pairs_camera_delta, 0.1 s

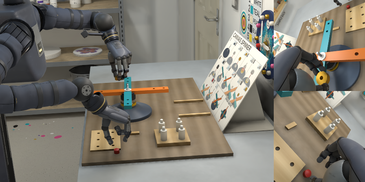R -60 155 1460, 5 94 35, 94 -16 29, 19, tips 15 23 124, 15 70 125, 6 44 75, -10 40 67, -22 39 59. L -72 -60 1791, 5 94 34, -57 -25 78, 22, tips 15 -27 125, 24 -64 125, 6 -65 126, -10 -43 56, -22 -42 50. Base. Camera 1569, -4 -93 -35

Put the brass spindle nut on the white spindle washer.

R: position x=+0 y=+0 z=+0 rotation rx=+0.1 ry=+0.0 rz=+0.0 thumb thumb_x=+0 thumb_y=-1 thumb_z=+0 index index_x=+0 index_y=+0 index_z=+0 middle middle_x=-1 middle_y=+0 middle_z=+0 ring ring_x=+0 ring_y=+0 ring_z=+0 little little_x=+0 little_y=+0 little_z=+0 | L: position x=+20 y=-1 z=-40 rotation rx=-0.9 ry=-8.9 rz=-3.3 grip=-15 thumb thumb_x=+1 thumb_y=-14 thumb_z=-3 index index_x=-1 index_y=+7 index_z=-2 middle middle_x=+0 middle_y=+6 middle_z=-3 ring ring_x=+0 ring_y=+0 ring_z=+0 little little_x=+0 little_y=+0 little_z=+0 | base forward=+0 left=+0 turn_left=+0.0
